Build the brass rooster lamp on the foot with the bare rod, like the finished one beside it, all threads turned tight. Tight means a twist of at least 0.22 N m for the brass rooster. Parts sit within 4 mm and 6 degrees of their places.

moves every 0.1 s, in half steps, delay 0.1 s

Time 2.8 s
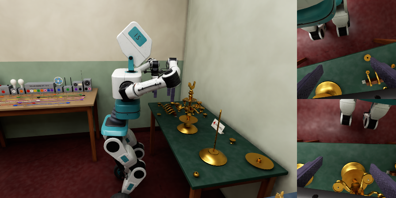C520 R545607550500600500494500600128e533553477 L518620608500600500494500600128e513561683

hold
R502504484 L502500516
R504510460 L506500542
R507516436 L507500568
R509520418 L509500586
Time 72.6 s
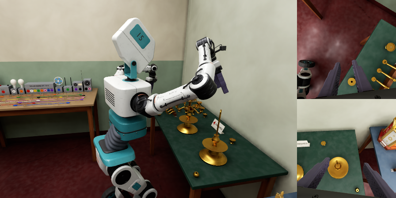C520 R602566479550587500501500400091e556544414 L494633659486599510559500581032e433572628

B466498576
B468498573
R500500500 B470498568
B473498562
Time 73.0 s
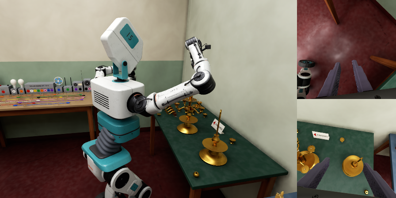C520 R590566503548587511524499403091e560544430 L445633655484599506539500592032e392572610

B476499554
B480499545
R502500500 L502500500 B485499535
R502502498 B490500524
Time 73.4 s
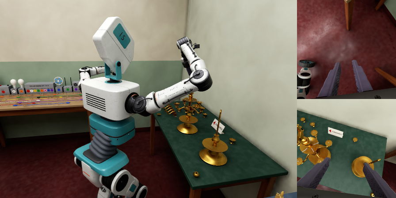C520 R580565516546587518537500407091e561544439 L415633646484599504526500597032e369572595

R504502498 L504500502 B495500512
R502500498 L504500502 B500500506
B507500510
B514500521
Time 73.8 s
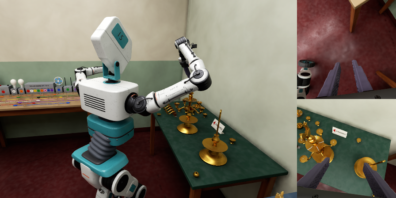C520 R580565519546587520540500408091e563544443 L410632644483599504523500597032e366572592

R498502506 B522501534
L498502502 B528502545
R500500504 L496502502 B534502554
R500500504 Le498494498 B539502562
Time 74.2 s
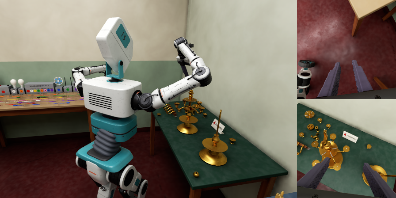C520 R579566548543587526552500414091e572544469 L395632650483598502510500599032e357572592

B544502568
L500502500 B547503573
B549504576
B549504578
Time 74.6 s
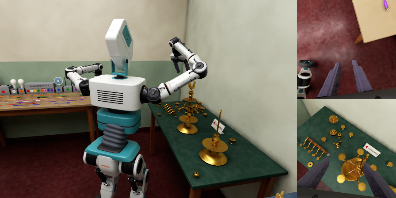C520 R570566594536587534569500428091e580544516 L368633654483599498488500599032e344571589

R498498500 B549503578
B548503576
B545503571
B541503565
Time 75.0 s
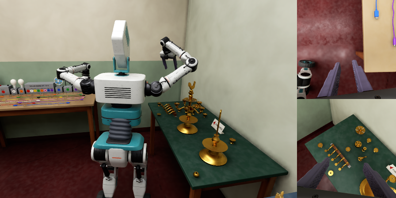C520 R549566640527587541584500445091e577544566 L339633651484599494466500594032e331571583

B537502558
B532502550
R502500498 L502498500 B526501540
L502498500 B518501529
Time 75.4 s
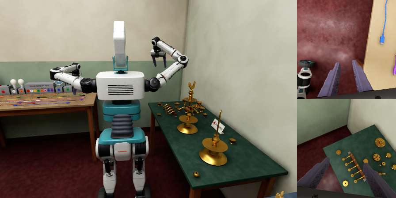C520 R530566667521587545591499459091e569544599 L320633646485599491452501588032e323571577

L502498500 B511500518
R504498496 L502498502
hold
hold
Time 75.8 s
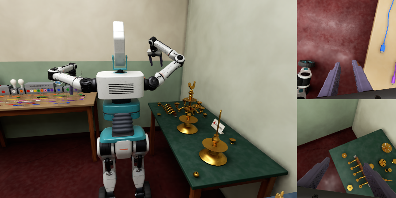C520 R526566672519587546592500462091e567544605 L317633645485599491449500586032e322571576

hold
hold
hold
hold
R516526506500510500500
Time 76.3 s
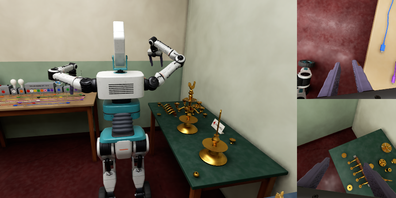C520 R526566672519587546592500462091e567544605 L317633645485598491449500586032e322571576

R536554514502520500500
R552576520502530500500
R560586520502534498500
R562590519500536498500
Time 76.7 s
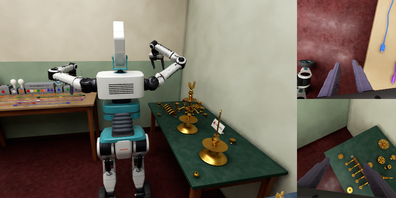C520 R534578675527586543585500447091e571552605 L317633645485599491449500586032e322571576

R564588519500538500500e516532498
R566588517502540500500e514528498
R566586515502540498500
R568588511500540498500
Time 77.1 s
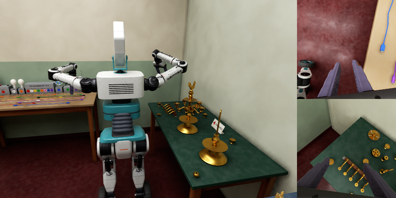C520 R548597679539586534566500425091e574559605 L317632645485599491449500586032e322571576

R570586509500540498500
R574584507502542498500
R574582505502544498500
R576580501500544498500e500518508
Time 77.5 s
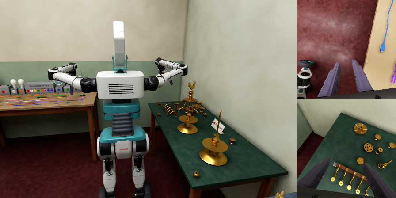C520 R564616681548585520539500408091e575565607 L317633645485599491449500586032e322571576

R578578497500544498500e498514508
R578576493502542496500
R580574489502542494500
R582572485500542492500
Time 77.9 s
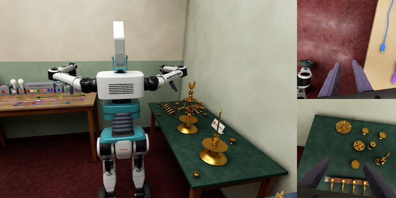C520 R581633680554584503506500400091e575569610 L317633645485599491449500586032e322571576

R582570483500542490500
R580570481500538488500
R580570477498536486500
R578570475496534482500e478548534
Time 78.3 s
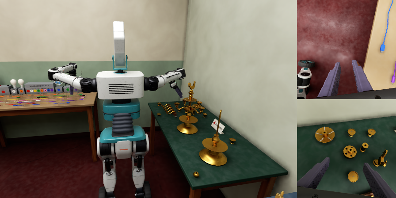C520 R599649675559580485475499403091e571576616 L317633645485599491449500586032e322571576

R572568475494530482500e474558536
R554562478494520486500
R534550488496512490500
R514528496
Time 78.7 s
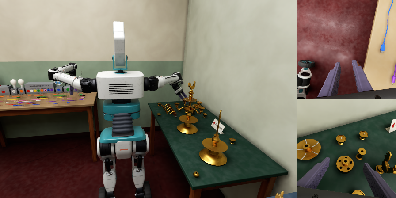C520 R613663670563571469457499410091e565587623 L317633645485598491449500586032e322571576

hold
R500500500
hold
R502504500
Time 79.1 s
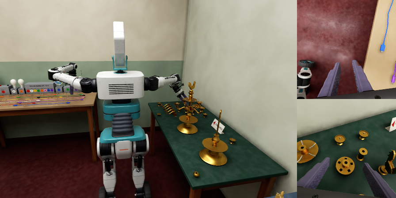C520 R614666670563571468455500410091e565587623 L317633645485599491449500586032e322571576

R508524496
R516548492
R520560490
R520558490
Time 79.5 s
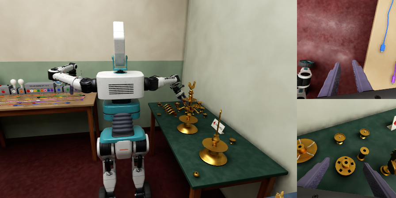C520 R616673669563571468455500410091e563593624 L317633645485599491449500586032e322571576

R516546492
R510532496502500500500
R506516498
hold
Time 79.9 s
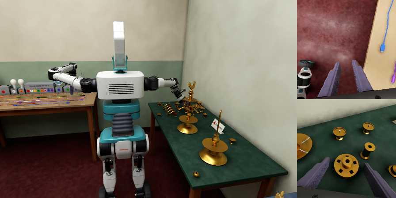C520 R619682667563571468455500411091e561598625 L317633645485599491449500586032e322571576

hold
R500500500500500500460
R500500500500500500460
R500500500500500500460
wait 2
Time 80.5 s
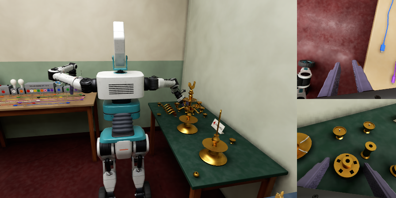C520 R620682667563571469455500411072e561598625 L317633645485599491449500586032e322571576

R500500500500500500460
R500500500500500500490
R500500500500500500490
R500500500500500500490
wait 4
R500482500 L486510500502484498500
R496462502500498500500 L472520498504464494500
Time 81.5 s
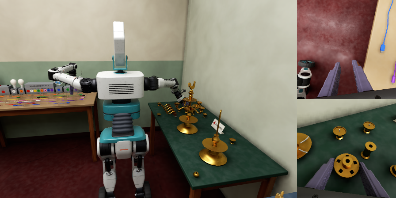C520 R619681667563571469456500410066e562597624 L316633645486599491445500584032e322572576

R486436506500494500500 L458528496508450492500
R468422512500490500500e528440482 L450532496510442490500
R448418520500484498500e524440480 L448536498512438492500
R432422525498476498500 L446536500512436494500
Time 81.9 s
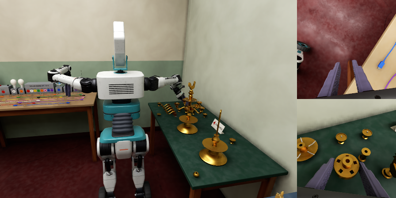C520 R613666670566571475463501407066e568585620 L306640644496600494416500554032e320575574

R424428529498472500500 L444536500512436494500
R420432529498470500500 L444536500514438496500
R416436527500468500500 L444534500514440498500
R414438527500468500500 L448530500514442500500
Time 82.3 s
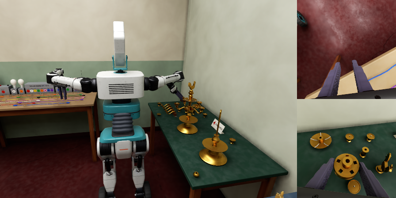C520 R596651676570571490486501401066e571578616 L294648644501600503400501509032e319579572

R414438525498466500500 L458524500510454502500e496506488
R412438523498464500500 L470518498506468502500e498500492
R412436523500464500500e494472502 L484508500504484502500
R412436521500464500500e492472504
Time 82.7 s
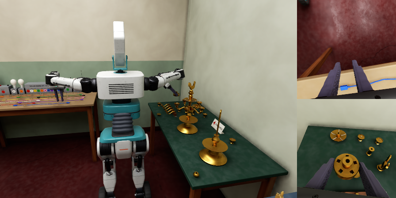C520 R577638682570571509512500401066e571573615 L287652644498600508401500483032e318580570

R410436519500464500500e490472506
R412436517500466500500e486470508
R412434517500466500500
R410434517500466500500
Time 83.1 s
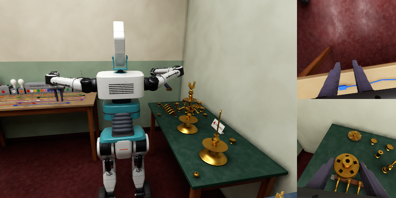C520 R557624686565571527538500408066e568567617 L287652644498600508401500483032e318580570

R410434517500466500500
R412434517500468500500
R410434515500470500500
R410434517500470498500e466464518
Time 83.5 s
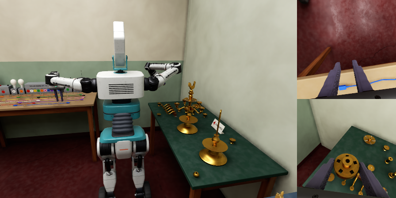C520 R538610689556571542560500420066e563560620 L287652644498600508401499484032e318580570

R410434517500470498500e466460514
R410434517502472500500e464460512
R410434515502472500500
R412432515500472500500
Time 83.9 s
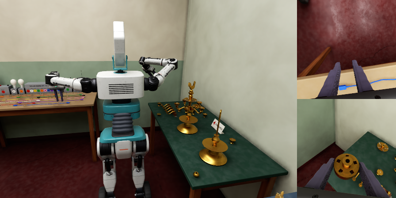C520 R518596693546571553576500435066e554552624 L287652644498600508401499484032e318579570

R412432515500474500500
R410434517502474500500
R410434517502474500500
R412432515502474500500e450466506
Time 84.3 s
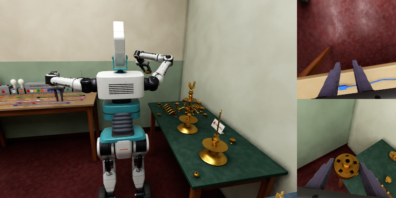C520 R499582697535571561587500451066e544545627 L287652644498600508401499484032e318579570

R412432515502476500500e446466504
R412436515502476500500e444470504
R424444513502480500500e452478502
R442456512502484500500e462484502
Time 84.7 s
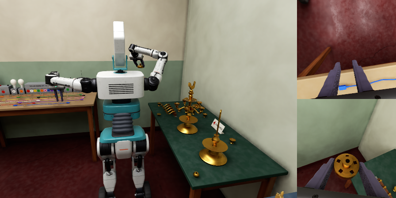C520 R480569700524571566594500466066e532539627 L287652644498600508401499484032e318579570

R470474506e480492500
R492490502e496496498
hold
hold
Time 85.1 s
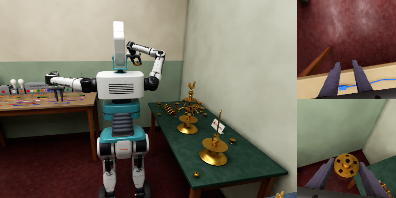C520 R476566701521571567595500470066e529538627 L287652644498600508401499484032e318579570

R500498498500500500500
hold
B497500498
B490500493
B480500485
